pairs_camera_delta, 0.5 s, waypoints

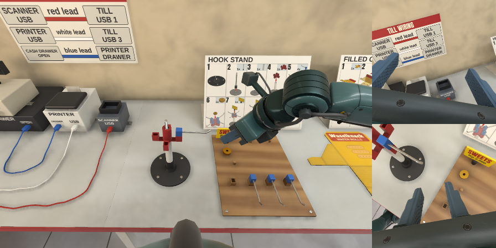R 117 28 469, -35 36 86, 74 -45 49, 36. L -362 -113 268, 18 -60 78, 88 45 15, 110. Base. Head 0 42. Camera 541, 0 -74 -67

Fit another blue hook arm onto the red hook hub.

R: position x=+79 y=+95 z=+52 rotation rx=-0.1 ry=+27.2 rz=+24.7 | L: position x=+0 y=+0 z=+0 | base forward=+0 left=+0 turn_left=+0.0 | head pan=+0.1 tilt=-0.1
